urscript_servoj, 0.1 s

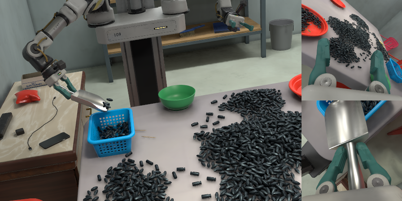R joints 4 74 -45 56 -102 -82 -112, 591 -310 176, 19 51 -84, 87 -48 -10, 16. L joints 130 59 41 139 86 51 14, 289 424 232, 99 10 -8, 12 -93 36, 72. Torso joints 642. Camera 1940 -99 717, -91 5 -42, 11 99 -13
servoj([0.0719, 1.2844, -0.7847, 0.9812, -1.7765, -1.4318, -1.9549]) # right
rq_move(199) # right
servoj([2.2658, 1.0345, 0.7097, 2.4328, 1.4987, 0.8833, 0.2416]) # left
rq_move(0) # left
set_torso([0.642])

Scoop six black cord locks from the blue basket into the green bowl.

servoj([0.0725, 1.2838, -0.7843, 0.9817, -1.7757, -1.4327, -1.9557]) # right
rq_move(255) # right
